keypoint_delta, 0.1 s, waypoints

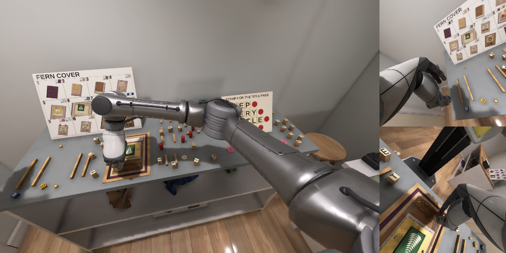R -263 486 339, -28 95 11, 20 17 -97, 3, tips 16 37 134, 17 64 135, 7 48 68, -11 47 60. L -602 323 266, 0 100 0, 45 0 -89, 43, tips 14 -21 134, 25 -80 135, 6 -81 135, -12 -81 131. Base. Head -12 41. Camera 535, 0 66 75, 100 0 0

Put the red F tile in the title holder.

R500503501501501495499499504t501509497i502491497m500500500r500500500 L499500500504500496499501504t500500500r500500500 B500500500 E501500
